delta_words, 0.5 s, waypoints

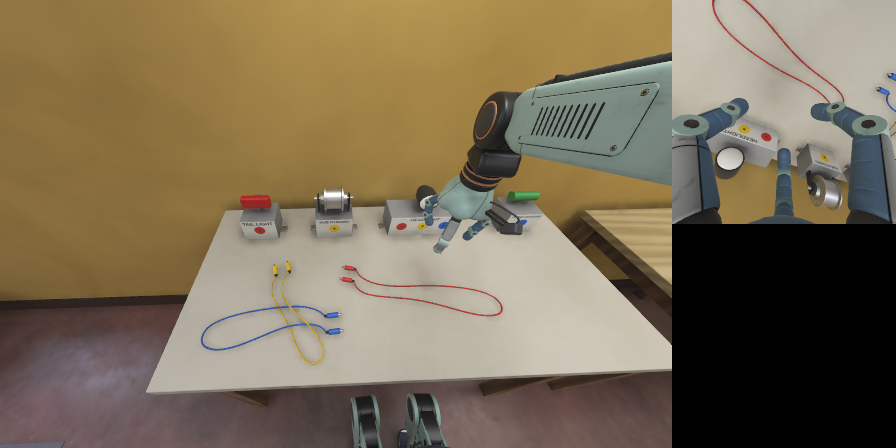R 241 379 328, -2 100 5, -100 -2 3, 76, tips 0 -53 147, 37 21 144, -37 21 144. Base. Head -2 46. Camera 582, 0 72 69, 100 0 0

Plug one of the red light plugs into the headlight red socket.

R left 56 down 35 tipaway 2 cw 3 close 35t500521487i487492488m513492488 B500500500 E500499
